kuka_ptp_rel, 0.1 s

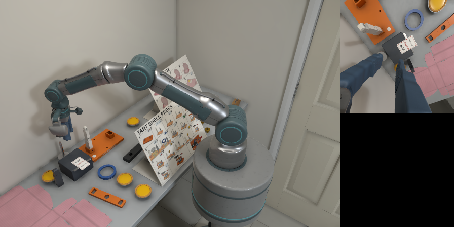R joints -8 53 60 0 63 -14, 746 105 218, 4 1 -100, -38 92 -1, 36. Torso joints 310. Base. Camera -8 939 1119, 24 -76 -60, -96 -30 0

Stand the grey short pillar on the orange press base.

PTP_REL {A1 -1.50, A2 1.35, A3 -1.08, A4 -0.09, A5 -0.43, A6 -5.10}
